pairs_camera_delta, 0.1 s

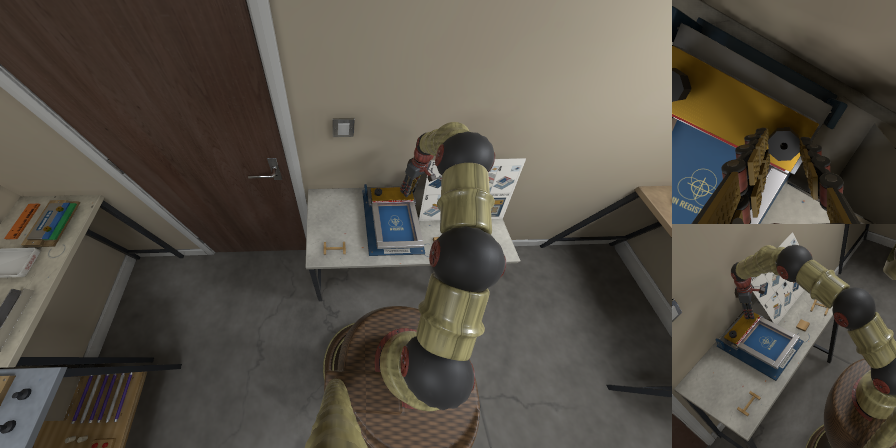R 344 -164 1140, 0 48 88, 84 -48 26, 34. Base. Camera 1895, 0 -49 -87

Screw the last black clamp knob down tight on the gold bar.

position x=+0 y=-3 z=+1 rotation rx=+0.0 ry=+12.8 rz=+24.0 grip=-33 | base forward=+0 left=+0 turn_left=+0.0
